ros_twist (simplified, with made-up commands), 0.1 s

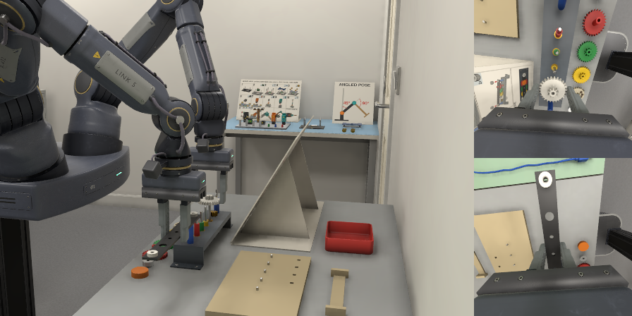R 449 -272 901, 0 0 -100, -100 0 0, 27. L 426 40 885, 0 0 -100, -100 -3 0, 56. Base. Camera 790 -1205 1257, -23 95 -21, 97 23 1

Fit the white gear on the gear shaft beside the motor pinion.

right_twist: {linear: {x: 0.000, y: 0.000, z: 0.000}, angular: {x: 0.00, y: 0.00, z: 0.00}}
right_gripper: {position: 0.000}
left_twist: {linear: {x: 0.000, y: -0.003, z: -0.024}, angular: {x: 0.00, y: 0.00, z: 0.00}}
left_gripper: {position: 0.047}
cmd_vel: {linear: {x: 0.000, y: 0.000}, angular: {z: 0.00}}
